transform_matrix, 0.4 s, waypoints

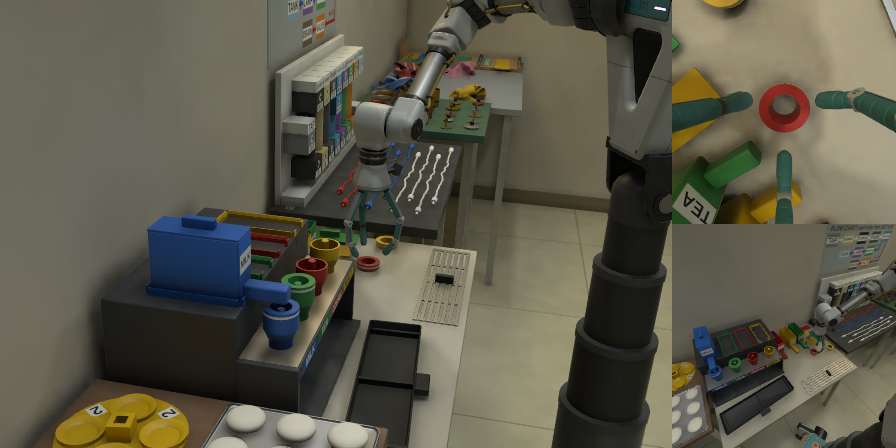R 358 -448 50, 0 1 -100, -4 100 1, 65, tips 0 -39 200, 33 19 199, -33 20 200. Base. Camera 765 1079 742, -20 -91 -37, -98 20 3
matrix: -0.999 -0.039 -0.003 0.358 -0.039 0.999 0.006 -0.448 0.003 0.006 -1.000 0.050; gripper: 0.065; thumb: 0.000 -0.039 0.200; index: 0.033 0.019 0.199; middle: -0.033 0.020 0.200
base: 0.000 0.000 0.000

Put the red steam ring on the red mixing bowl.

matrix: -0.999 -0.038 -0.001 0.357 -0.038 0.999 0.005 -0.447 0.001 0.005 -1.000 0.016; thumb: 0.000 -0.038 0.199; index: 0.033 0.020 0.199
